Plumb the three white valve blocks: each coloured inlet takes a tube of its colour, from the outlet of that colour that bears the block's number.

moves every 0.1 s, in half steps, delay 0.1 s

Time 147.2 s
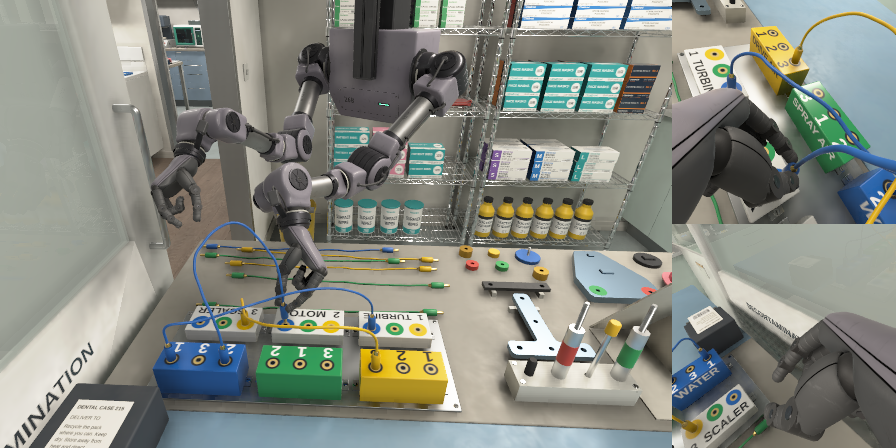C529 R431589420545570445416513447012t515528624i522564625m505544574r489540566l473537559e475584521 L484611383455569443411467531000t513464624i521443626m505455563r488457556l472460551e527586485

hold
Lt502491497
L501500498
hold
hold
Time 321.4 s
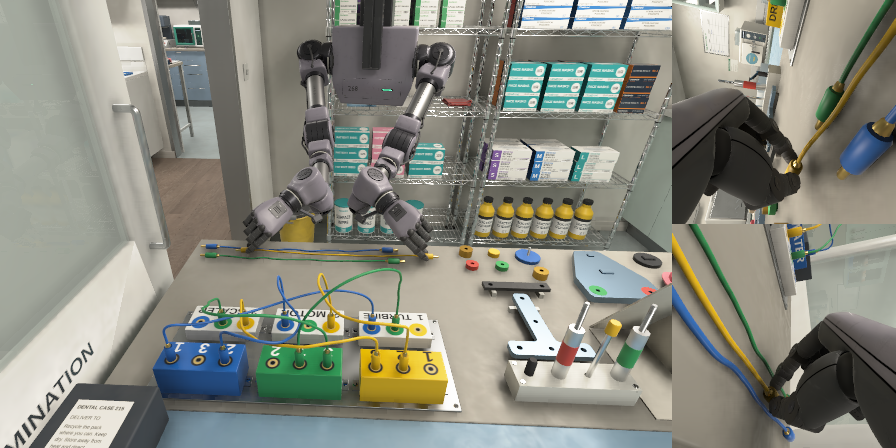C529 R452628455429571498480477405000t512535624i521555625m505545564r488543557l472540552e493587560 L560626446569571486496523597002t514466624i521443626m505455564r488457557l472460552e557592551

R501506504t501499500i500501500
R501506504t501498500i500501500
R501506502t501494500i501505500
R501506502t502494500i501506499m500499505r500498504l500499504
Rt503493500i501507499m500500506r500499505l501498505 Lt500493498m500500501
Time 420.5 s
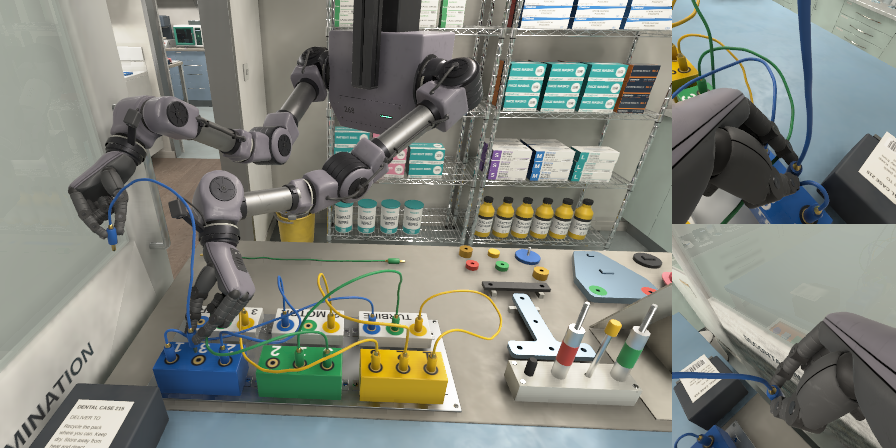C529 R413577388540571442412513455000t512535624i521556626m505545563r488543556l472540551e464572485 L454604357454571447416483551001t513466625i521445626m505455563r488457556l472460551e512580452

Ri499490496
hold
hold
L501498502
R501500502 L499496502
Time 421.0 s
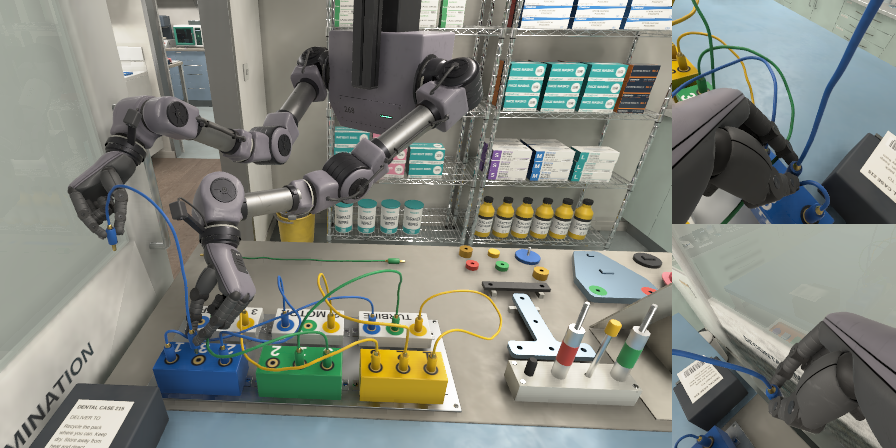C529 R413577387540571442411513455001t513535624i521556626m505545563r488543556l472540551e464572485 L454604357453571447416483551001t513466625i521445626m505455563r488457556l472460551e512580452

L499498502
hold
hold
L499506498
L499512498
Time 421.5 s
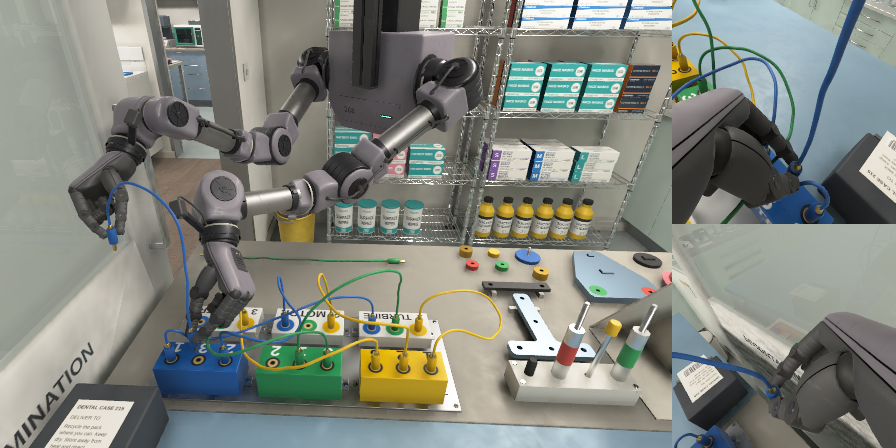C529 R413577388540571442411513455001t513535624i521556626m505545563r488543556l472540551e464572485 L454604358453571447416483551001t513466625i521445626m505455563r488457556l472460551e512580452

L499516498
L500516500
L500514500
L500514500
L500510500
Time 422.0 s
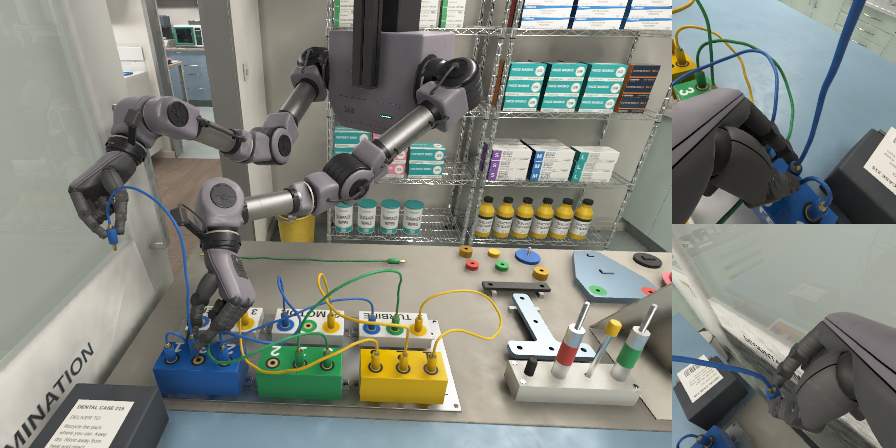C529 R413577388540571442411513455001t513535624i521556626m505545563r488543556l472540551e464572485 L454607358453571447416483552001t513466625i521445626m505455563r488457556l472460551e512580452

L500508500
hold
hold
hold
L502506499t504487496i499514494
L502510499t504486496i499515494
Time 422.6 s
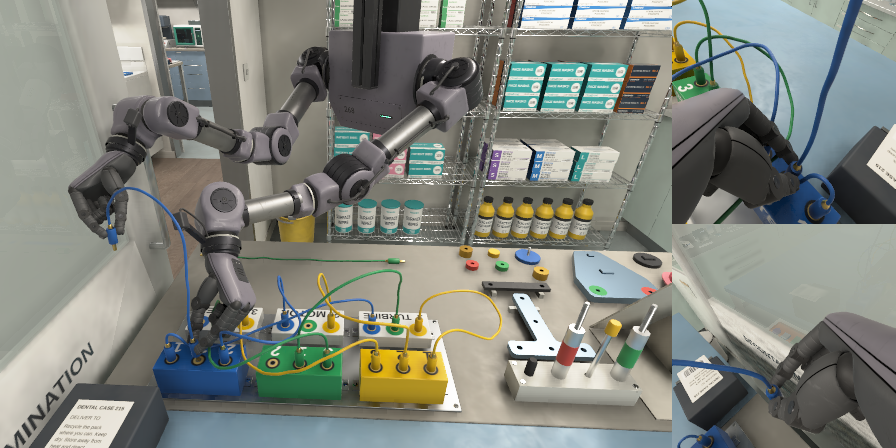C529 R413577388540571442411513455001t513535624i521556626m505545563r488543556l472540551e464572485 L454609357453571447416483551001t513466625i521445626m505455563r488457556l472460551e512581452

L504514501t504485495i499516493
L505516503t504482494i499518492
L505520503t504479493i498520491
L503522503t504477492i498522490
L503526503t504474490i498525488
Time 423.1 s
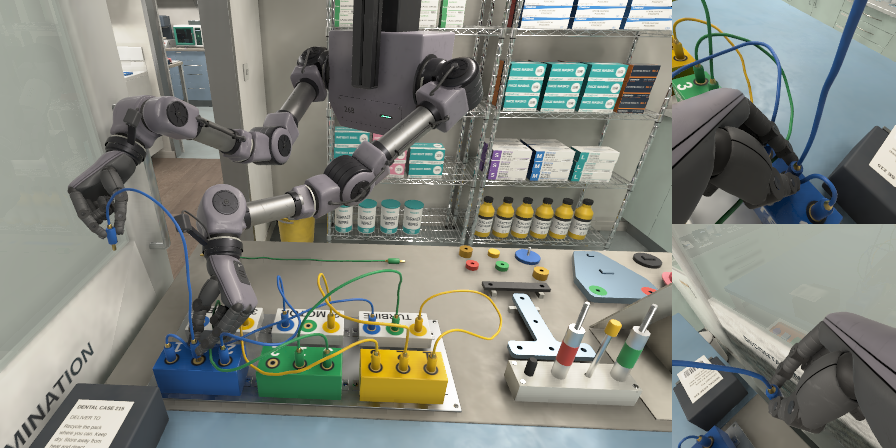C529 R413577388540571442411513455001t513535624i521556626m505545563r488543556l472540551e464572485 L454610357453570447416483552001t513466625i521446626m505455563r488457556l472460551e513582452

L504524501t505472489i498527486
hold
L505522503
hold
hold
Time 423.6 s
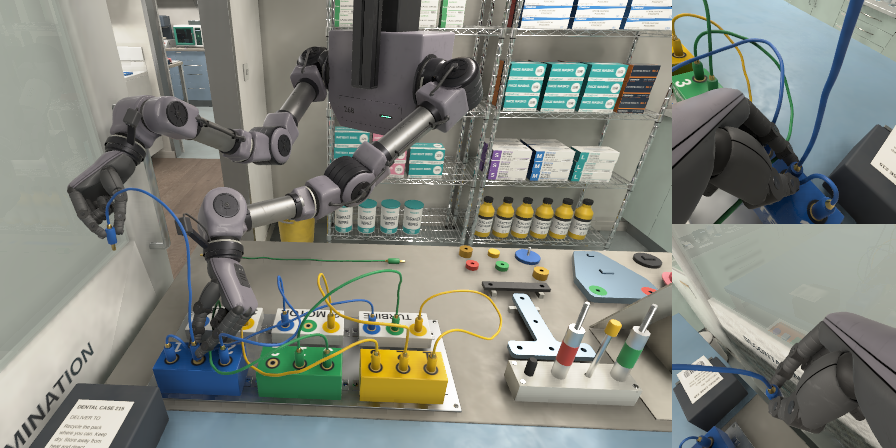C529 R413577387540571441411513455001t513535624i521556626m505545563r488543556l472540551e464572485 L454611357453570446416483552000t512466625i521447626m505455563r488457556l472460551e513582453

hold
L503514503t505473489i498525487
L501506502t504482494i499515493m500501503r500501503l500501502
L500496500501500498500t503496498i500499498m500502507r500501505l501503505
L498486501499500496500t503505500i501490500m500500508r500503507l500502505
L498476501i501489499m500499507r500502507l500501505
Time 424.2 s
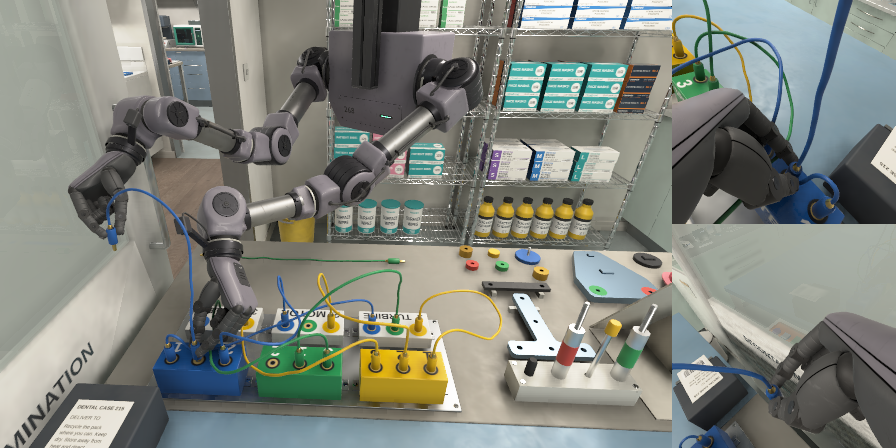C529 R413577388540571442411513455001t513535624i521556626m505545563r488543556l472540551e464572485 L454610357453571447416483552000t512466624i521445626m505456566r488458558l473461553e513582452

L496470499498500499500t503506501i501490500m500500505r500501505l500500505
L498480499t501503500i501493500r500500503
Lt500501500i500495500
Li500498500
hold
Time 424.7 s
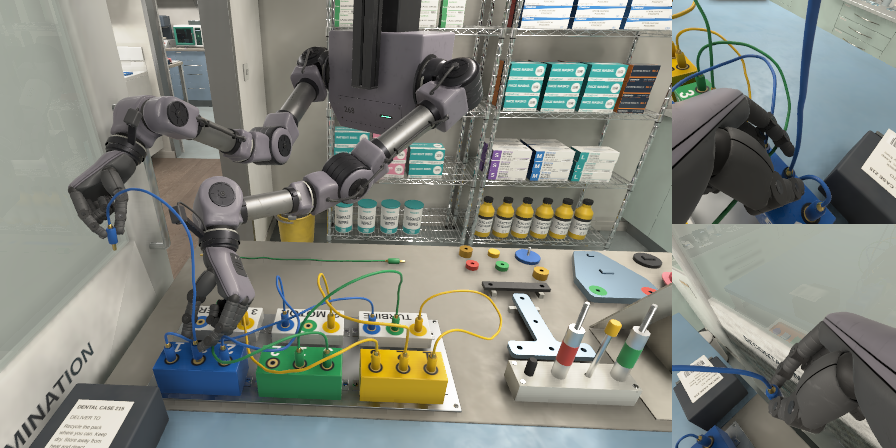C529 R413577388540571442411513455001t513535624i521556626m505545563r488543556l472540551e464572485 L454606358454571446416485552012t516472624i522434625m505457574r489460566l473462560e512580452

Lt500498500i500497500
L502502499t500495500i500502501
L502504499
L502506499t500495500i500503500
Lt500495500i500506500
L500506500t500495500i500506500
L500506500t500494500
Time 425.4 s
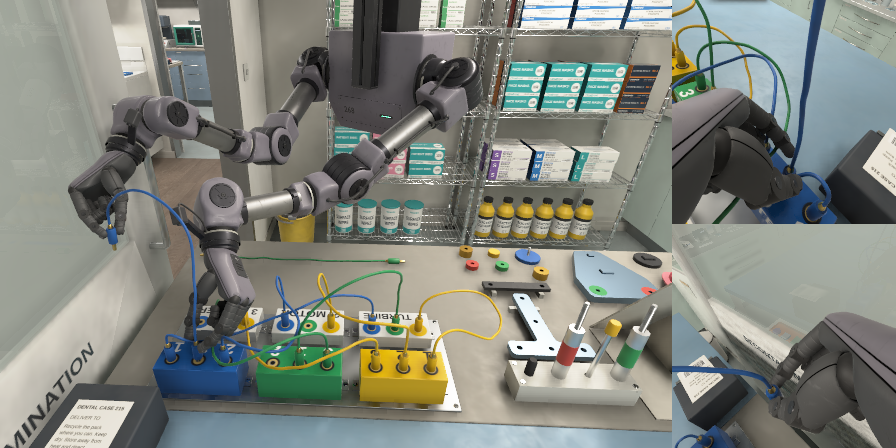C529 R413577388540571442411513455001t513535624i521556626m505545563r488543556l472540551e464572485 L454606358454571446416485552007t515468625i522435626m505457574r489460566l473462560e512580452

L502508499t500493499i500506499
L502512501t500492499i500506500
R500500500 L502514501t500494499i500501500
L502518501t500488496i499509497l500500499
L503522503t502473490i498523490m500500497r500500498l500500497
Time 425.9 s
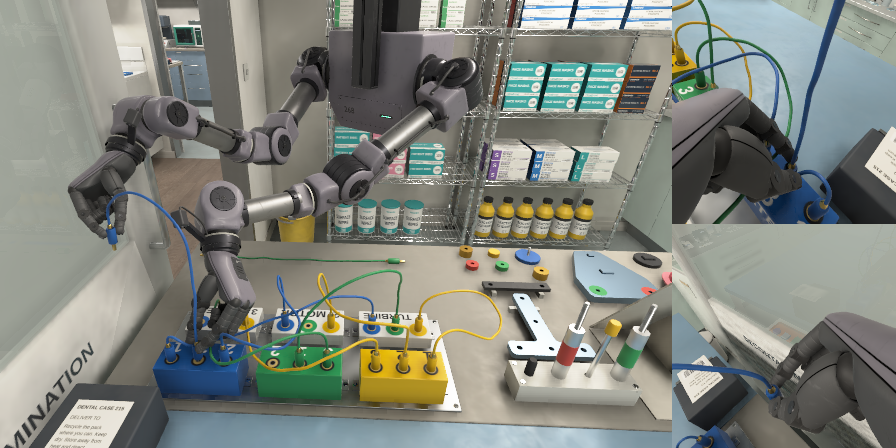C529 R413577388540571442412513455001t513535624i521556626m505545563r488543556l472540551e464572485 L454608358454570446416485552001t515465626i521441627m505457574r489460566l473462560e512581452

L503524503t504462482i497534482r500500497
L504530505t505460480i497535480m500500497
L506534507m500500497r500500497l500500498
L506538509m500500497r500500497l500500498
L506544509m500500497l500500498
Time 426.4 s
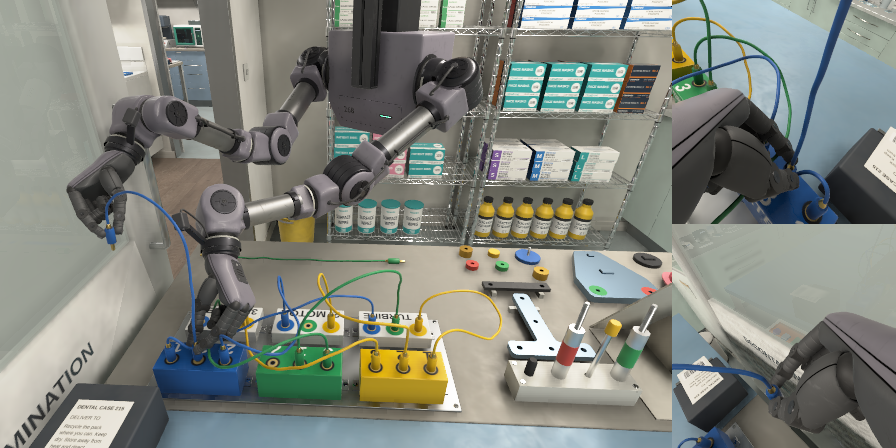C529 R412577387540571441411513455001t513535624i521556626m505545563r488543556l472540551e464572485 L454609357453569445416485552000t513464625i521444625m505457570r489460563l473462557e513582453

Lm500500497r500500497l500500498
L508540508
Lm500500497r500499497l500499498
hold
hold
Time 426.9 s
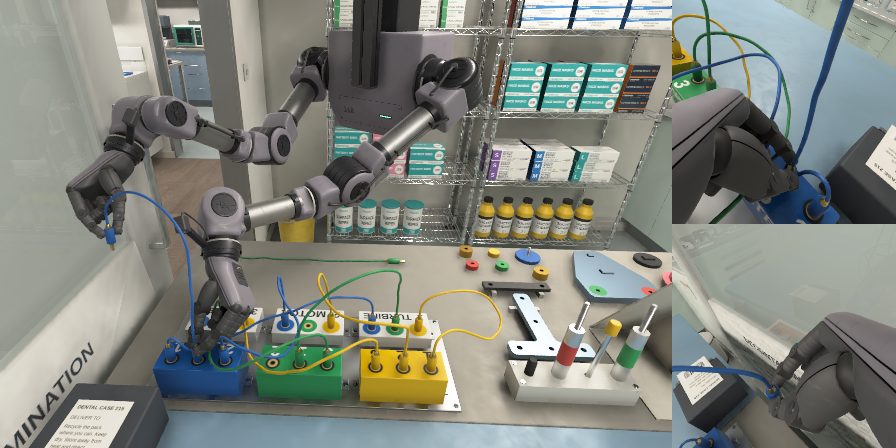C529 R412577387540571441411512455001t513535624i521556626m505545563r488543556l472540551e464572485 L453610357453569445416485552000t513464625i521445625m505457566r489460558l473462554e513582453

L508526506t506464483i498528484m500499498r500499499l500499498
L506516507t506467486i498525487
L505506503t505470488i498522489r500499499
L502498501t505472489i498521490m500499499r500499499l500499499
L502488499t505473490i498520491r500499499
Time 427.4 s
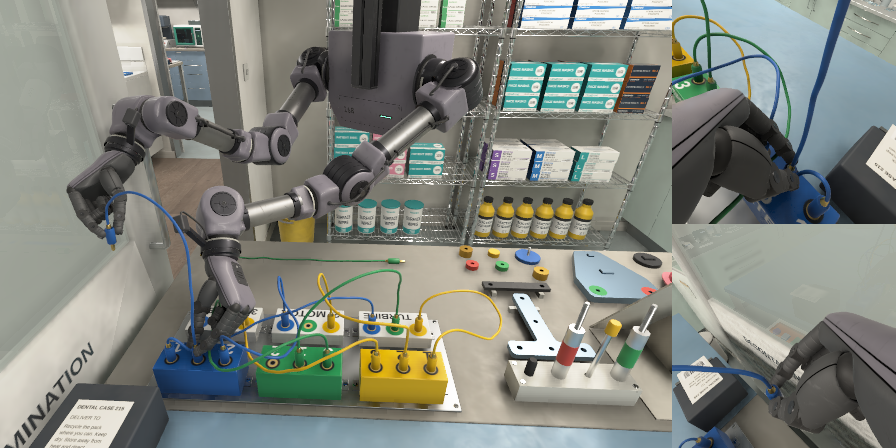C529 R413577387540571441411513455001t513535624i521556626m505545563r488543556l472540551e464572485 L453610357453570446416484552000t513464625i521445625m505456563r488458557l472460551e513581452

L501482498t505474490i498519491
L501482498t505475491
Lt506478492i499517492
Li499516493
hold
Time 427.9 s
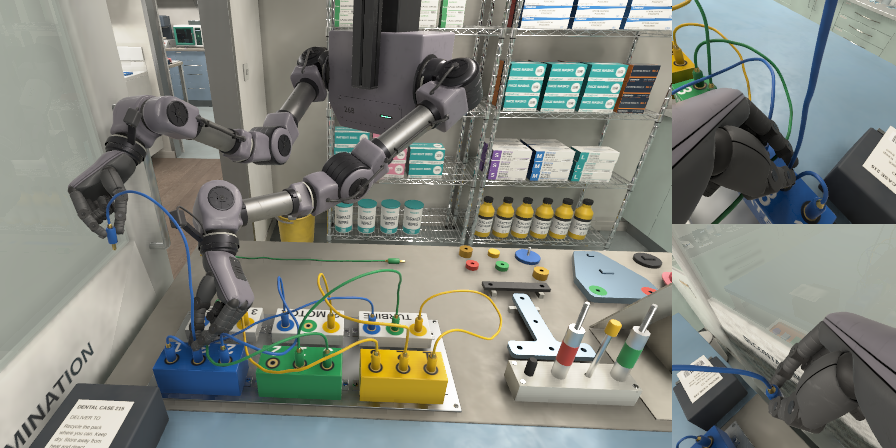C529 R413577388540571442411513455001t513535624i521556626m505545563r488543556l472540551e464572485 L453607357454571446416484552000t511459624i521447625m505455562r488457556l472460551e512580452

hold
R501498504 L502498499i499515493
R502496508 L502500499t505485494i499511494m500500502r500500501l500501501
R503492512 Lt504497498i500501498m500501506r500501505l500501504
R504490515 Lt504509500i501491501m500502510r500503507l501503506
R505488519 L504496499t504512500i501489501m500501509r500501506l501502506
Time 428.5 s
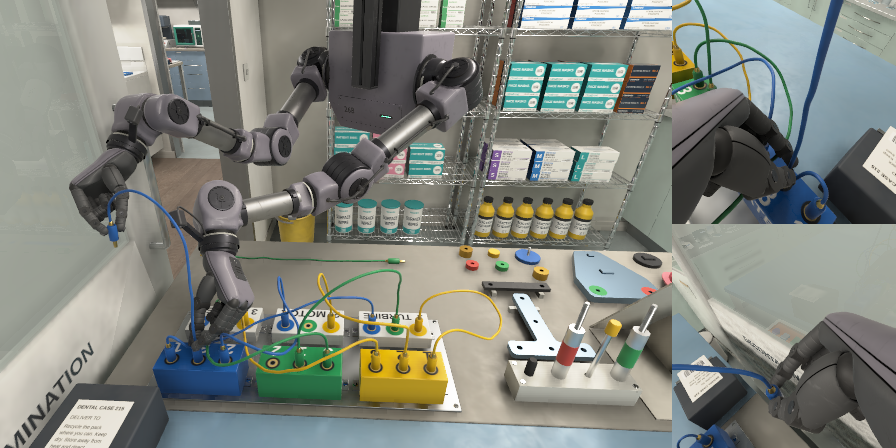C529 R413576389540571441411513455001t513535624i521556626m505545563r488543556l472540551e464573485 L453608357454571446416484552000t511460624i521446625m505455565r488458557l472460552e512580452

R507490519 L505492503t503513500i501489501m500500506r500501506l500501505
R505488517 L506486507t501507500i501492500
R505488517 L512478513499500498500t500502500i501495500l500500502
R505488517 L522466521508500492500
R505488517 L529452529516500483500
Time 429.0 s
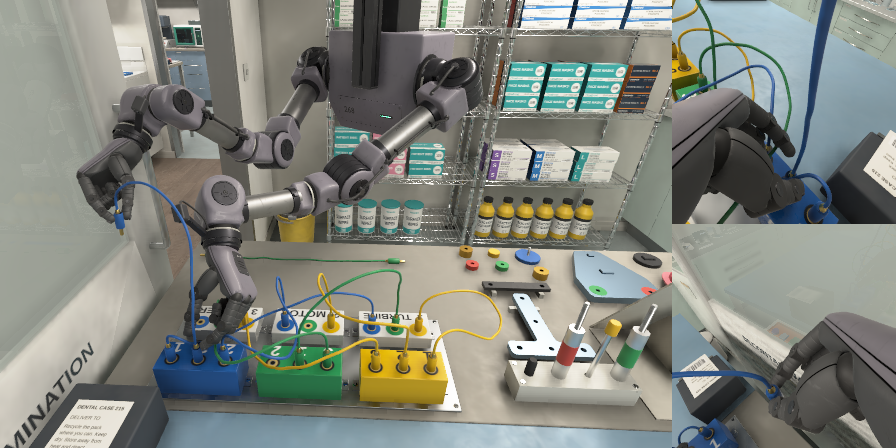C529 R414573394540571441411512455001t513535624i521556626m505545563r488543556l472540551e466576486 L455605358454571446416485552013t515473624i522434625m505456574r489460566l473462559e512582453

R505488517 L532428533526500472500i500499501
R503486518 L537410536534502466500i500502500
R505486517 L535392528532510466500i500503500
R505488517 L529388517524522473500
R505488517 L520386499510538485500
